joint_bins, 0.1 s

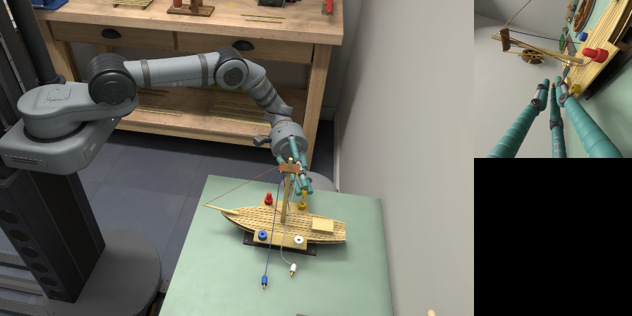R joints -20 -9 86 62 -118 115 -37, 688 -6 118, 32 -95 -4, -81 -25 -53, 15. Torso joints 706. Base. Camera 650 -666 801, -14 73 -67, 98 19 0

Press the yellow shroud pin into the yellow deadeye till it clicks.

128 128 129 127 126 130 127 17 128 128 128 128
